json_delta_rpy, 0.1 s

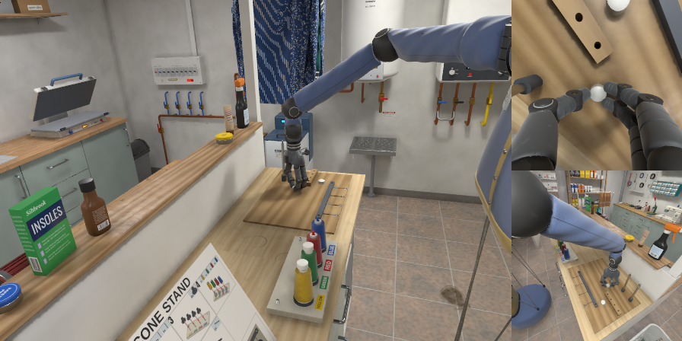R 762 -628 892, 0 0 -100, -76 65 0, 19, tips 0 -22 176, 15 21 178, -15 19 178. Base. Camera 376 784 1600, 35 -85 -39, -94 -35 -7

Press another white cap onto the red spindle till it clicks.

{"arm": {"grip": 0.02}}
